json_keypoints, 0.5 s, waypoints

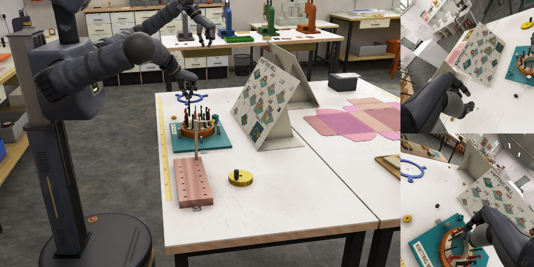R 476 92 159, 7 5 -100, 82 57 8, 0, tips 15 40 124, 16 55 126, 7 45 65, -10 42 58, -21 41 52. L 546 376 317, 0 0 -100, -91 42 0, 5, tips 16 -32 124, 16 -61 125, 6 -44 74, -9 -40 65, -21 -39 59. Base. Camera 597 -1322 629, -5 91 -41, 100 4 -3
{"right": {"points": [467.9, 86.2, 278.2, 467.6, 85.9, 157.8, 484.0, 97.3, 159.4], "thumb": [14.7, 40.2, 124.5], "index": [16.2, 54.7, 125.5], "middle": [6.6, 45.0, 64.7], "ring": [-9.7, 41.7, 57.7], "little": [-21.3, 41.1, 52.3]}, "left": {"points": [545.8, 376.0, 437.2, 534.6, 381.2, 317.2, 557.6, 370.6, 317.2], "thumb": [15.6, -32.0, 124.0], "index": [15.8, -61.0, 125.4], "middle": [5.8, -43.7, 74.2], "ring": [-9.4, -39.8, 65.4], "little": [-21.4, -38.7, 59.3]}, "base": [0.0, 0.0, 0.000]}

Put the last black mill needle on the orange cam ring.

{"right": {"points": [467.7, 85.6, 263.6, 467.8, 85.4, 143.2, 484.2, 96.8, 144.8], "thumb": [16.7, 48.2, 122.5], "index": [17.0, 47.7, 123.2], "middle": [6.6, 45.0, 64.6], "ring": [-10.7, 42.7, 56.7], "little": [-20.9, 40.5, 52.9]}, "left": {"points": [545.5, 375.8, 437.3, 534.5, 380.9, 317.3, 557.1, 370.4, 317.4], "thumb": [15.5, -31.9, 124.0], "index": [15.6, -61.1, 124.8], "middle": [5.7, -43.7, 74.3], "ring": [-9.4, -39.8, 65.5], "little": [-20.9, -38.7, 59.1]}, "base": [0.0, 0.0, 0.001]}
